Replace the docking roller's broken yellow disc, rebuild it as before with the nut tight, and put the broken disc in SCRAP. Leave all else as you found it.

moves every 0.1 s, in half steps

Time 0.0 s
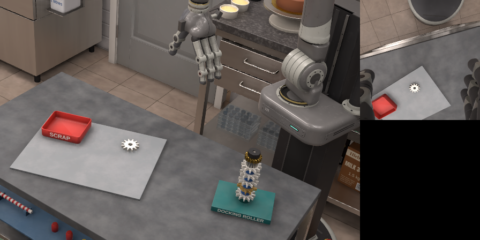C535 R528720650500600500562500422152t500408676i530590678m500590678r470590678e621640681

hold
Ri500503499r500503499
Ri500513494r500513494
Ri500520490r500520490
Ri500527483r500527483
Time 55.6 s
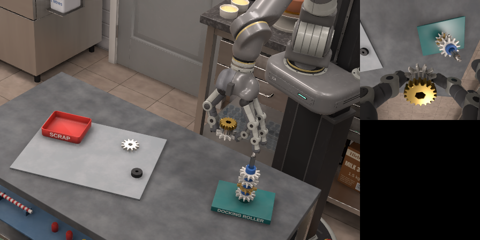C535 R549727573492599485587500451046t500464676i530595676m500534678r470597675e612614651

R409534525e465520464
R417544524
R421554523
R422560521
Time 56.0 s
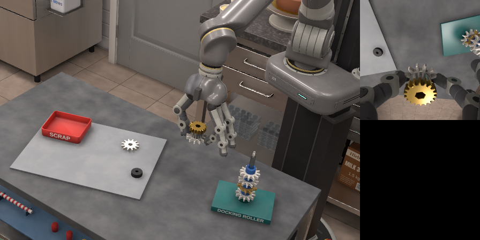C535 R530737578492599485587500451046t500464676i530595676m500534678r470595676e602620643

R425562521
R427562520
R427562523
R427562523
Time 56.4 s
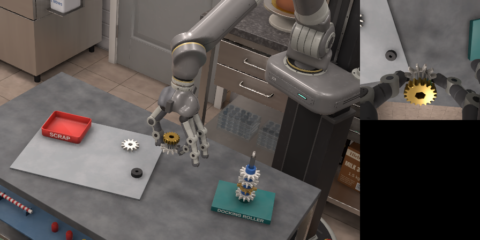C535 R513751583492599485587500451046t500464676i530595676m500534678r470595676e589628636

R425562521
R428562519
R435556518
R447550516e455542489
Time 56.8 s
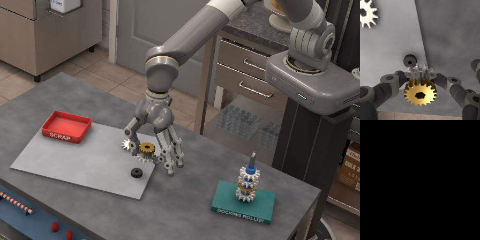C535 R498765587492599485587499451046t500464676i530595676m500534678r470595676e575638633

R468538510
R489526502
R497512500
hold
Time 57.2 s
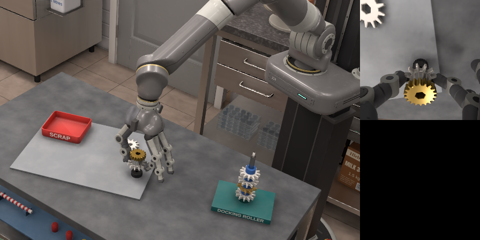C535 R493771589492598485587500451046t500464676i530595676m500534678r470595676e570643632

hold
hold
hold
R500504500
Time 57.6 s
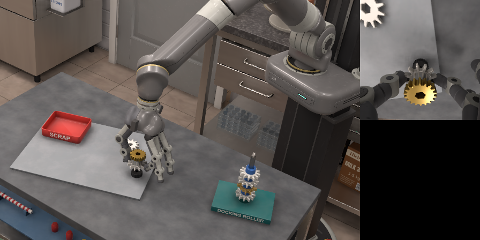C535 R493772589492598485587500451046t500464676i530595676m500534678r470595676e570643632

R500512500
R500518500
R500518500
R500518500
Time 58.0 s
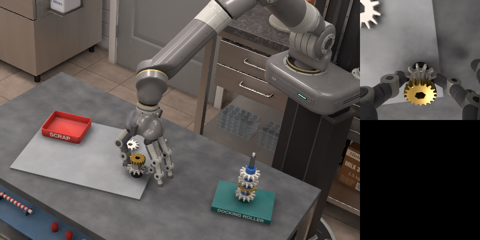C535 R493776589492598485587500451046t500464676i530595676m500534678r470595676e569645631

R500516500t500511498m500483496
R500508500t500504499m500494499
Rt500499500m500501500
Rt500498500m500502500
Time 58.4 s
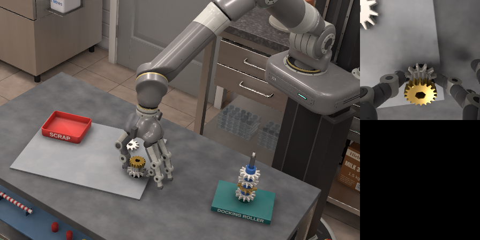C535 R493777588492598485587500451050t500463676i530595676m500536678r470595676e568646631

Rt500497500m500503500
Rt500496500m500503500
Rt500495500i500515492m500504500r500515492
Ri500520489r500517491
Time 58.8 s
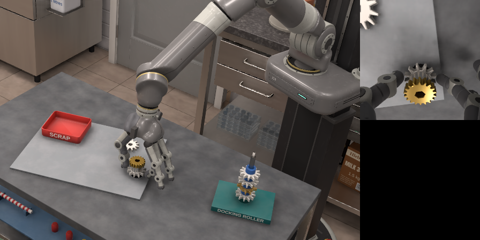C535 R493777588492598485587500451057t500459676i530602673m500539678r470603673e568646631

Ri500520488r500520487
Ri500515489r500515489
Ri500511491r500512490
Rr500508494
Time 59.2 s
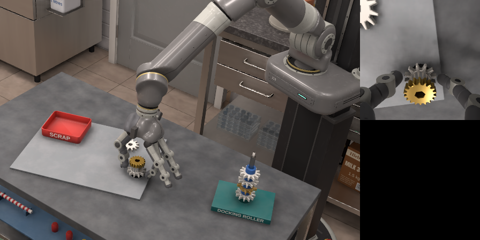C535 R493777588492598485587500451060t500457676i530622659m500541678r470621660e568646631

hold
Ri500502498r500502499
hold
Rt500496500m500504500
R500488500
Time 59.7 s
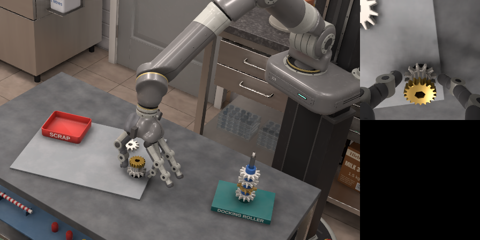C535 R493777588492598485587500451063t500456676i530624657m500542678r470624657e568646631

R500474500
R503448500
R510428499
R529420493499500501500e547452514
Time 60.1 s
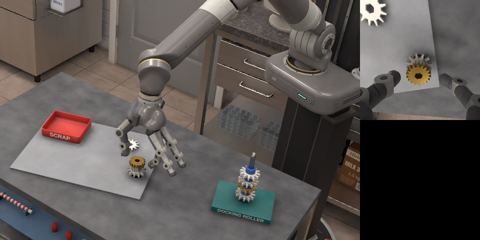C535 R495765588491598484587500451067t500454676i530624657m500544678r470624657e572640634

R549424488494500503500e559446517
R565430482493500504500
R573434483494500503500
R579436480494500503500
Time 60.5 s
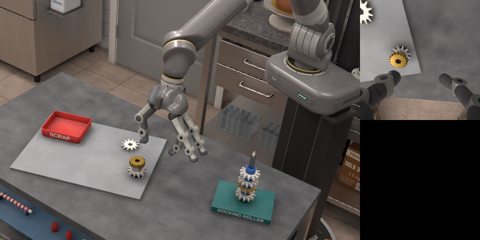C535 R509749584488597479587500451067t500454676i530624657m500544678r470624657e586628639

R578438479493500504500
R578438479493500504500
R576438480494500503500
R576438480494500503500
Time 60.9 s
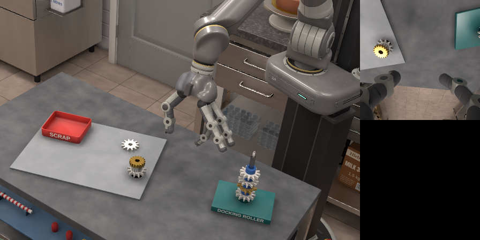C535 R526735580485595473587500451067t500454676i530624657m500544678r470624657e601618648

R578438479493500504500
R583444479491500502500
R586454479491500502500
R585466478493500504500
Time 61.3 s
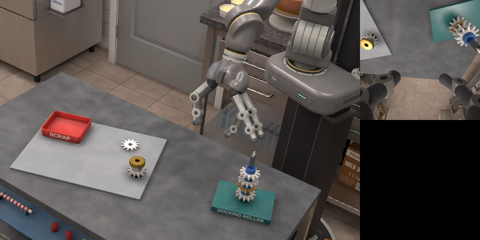C535 R545724575481593467587500451067t500454676i530625657m500544678r470624657e613612661

R582478477493500504500
R565488482494498503500
R546496488496498501500
R529500493497500500500
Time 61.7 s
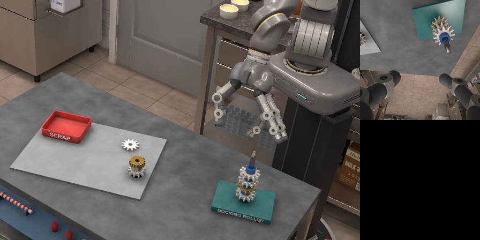C535 R557722571479591463587500451067t500454676i530625657m500544678r470624657e619610668

R525502491497500500500
R540508491496500501500
R555520486493500504500
R557542486494500505500
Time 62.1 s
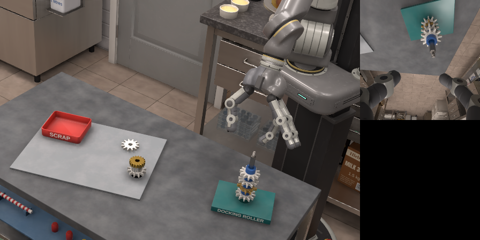C535 R567725569477589460587500451067t500454676i530625657m500544678r470624657e620609670

R547564487
R527578492
R510576496
R503558500
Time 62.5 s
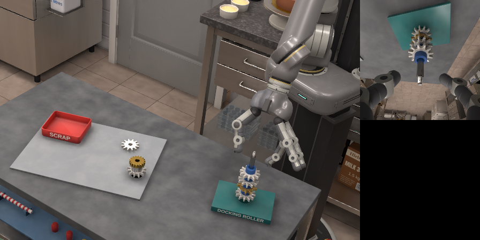C535 R572741567477589460587501451067t500454676i530625657m500544678r470624657e619611661

R500536503497500500500
R500516503
hold
hold
R500500500
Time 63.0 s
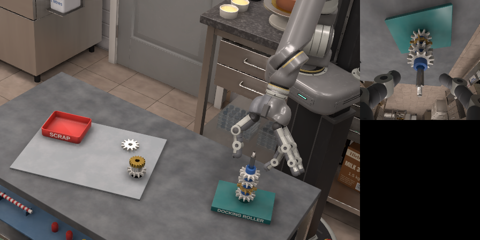C535 R572744567477588459587500451067t500454676i530625657m500544678r470624657e618612657

R500502500
R500510500
R500522500
R500542500
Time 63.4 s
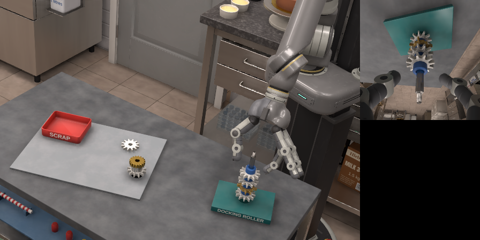C535 R572748567477588459587500451067t500454676i530625657m500544678r470624657e618612655

R500554500m500499500
R500554500t500504500i500499502m500494499r500499501
R501546501500498500500t500502500i500501500m500498500r500500499
R501536501t500506499i500498502m500492499r500498501
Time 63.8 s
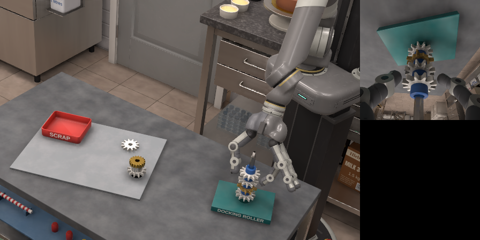C535 R572759567477588459587500451062t500456676i530625657m500541678r470623658e615616646

R499526501t500500501i500500499m500501500r500501499
R500514500t500499500i500500499
Ri500501499m500504501
Rt500499500
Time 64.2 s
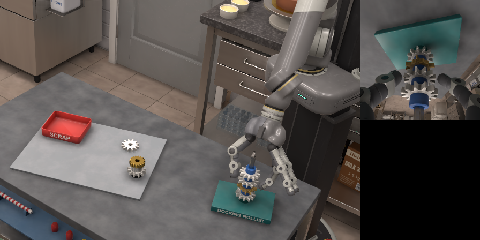C535 R572762567477588459587500451063t500456676i530625657m500542678r470625657e613617643

Rt500504500m500496500
Rt500505500m500495500
Rt500505500m500495500
Rt500505500m500495500
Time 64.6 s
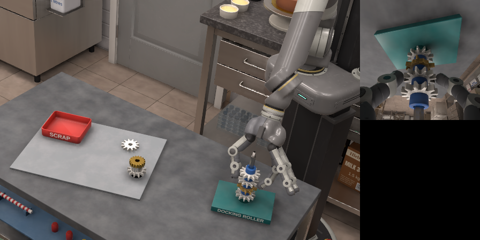C535 R572761567477588459587500451054t500460676i530625657m500537678r470625657e613617643

Rt500505500m500495500
Rt500505500m500495500
Rt500502499m500496499
Rt500508498i500495505m500487497r500494505
Rt500513497i500493506m500479494r500493506
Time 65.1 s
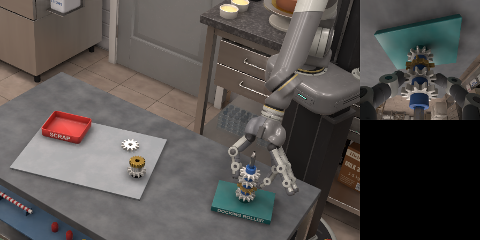C535 R572761567477588459587500451048t500463676i530622659m500534678r470622659e613617643

Rt500515496i500493506m500478493r500493506
Rt500516496i500492506m500478493r500492506
Ri500492506m500478494r500492506
Ri500492506r500492506
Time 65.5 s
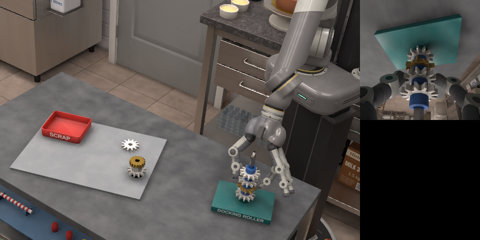C535 R572761567477588459587500451046t500464675i530613667m500533678r470613667e613617643

Ri500492505r500492505
Ri500492505r500492505
R500496500i500494504r500493504
R500486500i500494503r500493504
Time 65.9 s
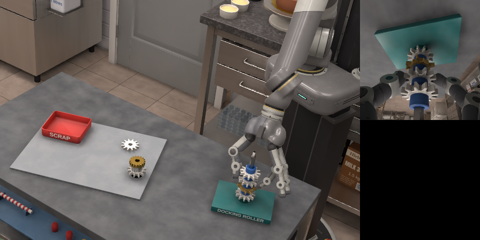C535 R572761567477588459587500451046t500464675i530604672m500533678r470603672e614617643

R500470500
R500442503i500498501r500495502
R499416501i500496502e529474565
R500402500r500497501e531474574
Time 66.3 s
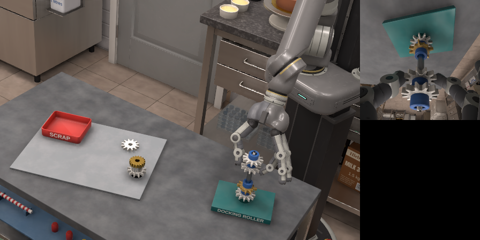C535 R572747567477588458587500451046t500464675i530599675m500533678r470597675e617613653

R500398500i500497501m500477493r500497501
R494402503
R486412505i500498500
R463440509
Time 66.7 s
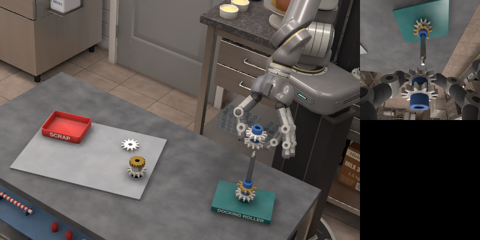C535 R570726568477588458587500452046t500464675i530596676m500533678r470595676e621609669

R438468515
R415488522
R401500527
R398512530
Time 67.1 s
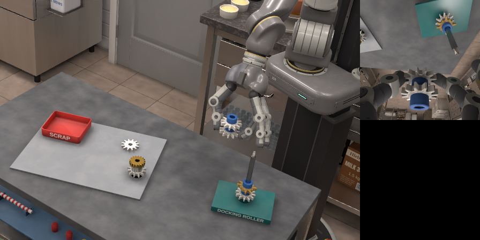C535 R551725573477588459587500451046t500464675i530595676m500533678r470595676e618610668

R398524527
R401536527
R405546526
R411554526
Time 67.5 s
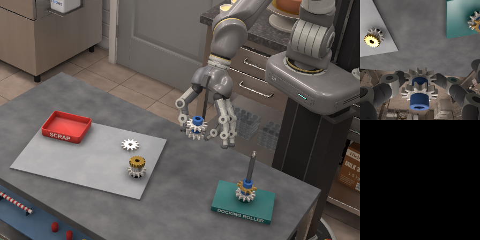C535 R530733579478588459587499451046t500464675i530595676m500533678r470595676e609613659

R414558527
R414560524e431530462
R414560524
R414560524
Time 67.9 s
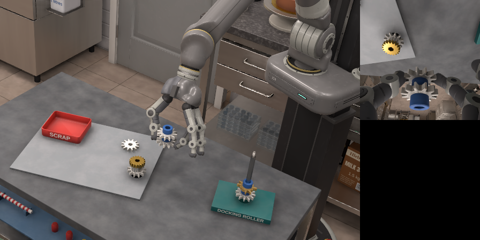C535 R510747584478588459587500451046t500464675i530595676m500533678r470595676e593620650

R417558524
R424554523e416540511
R435548518e419538530
R460538512e439528528
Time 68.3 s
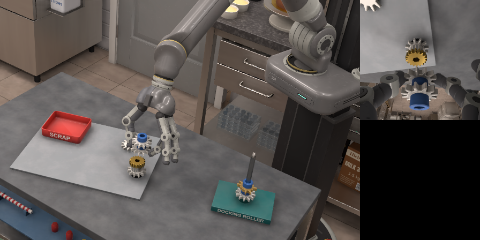C535 R494758589478588459587500451046t500464675i530595676m500533678r470595676e575629651

R483530505e462518521
Re482508510
R501504499
hold
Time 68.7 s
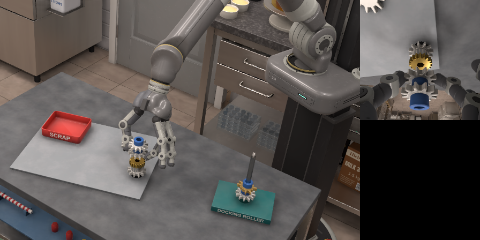C535 R493761589477588459587500451046t500464675i530595676m500533678r470595676e570631654

hold
R501506499
R500514500e488508508
R500520500e482510510
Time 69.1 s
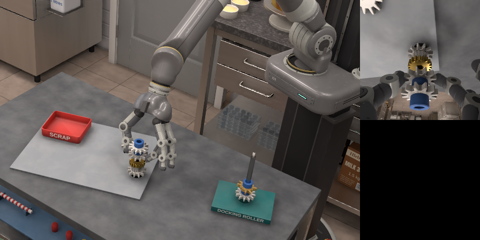C535 R494763589477588459587500451046t500464675i530595676m500533678r470595676e569632655

R499520501e481512509
R501518499e483510508
R500516500t500511498m500483496e485510508
Rt500504499m500494499e493506504
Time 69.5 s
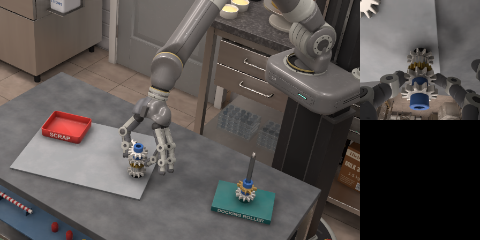C535 R494767589477588459587500451047t500464676i530595676m500534678r470595676e565634656

Rt500499500m500501500
Rt500498500m500502500
R500500500t500497500m500502500
Rt500496500m500503500
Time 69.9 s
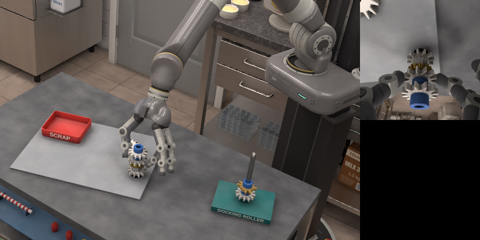C535 R493767589477588459587500451052t500461676i530595676m500537678r470595676e565634656

Rt500495500i500514493m500505500r500514493
Rt500497500i500520489r500517491
Rt500498500m500502500r500517490
Ri500515490r500516489
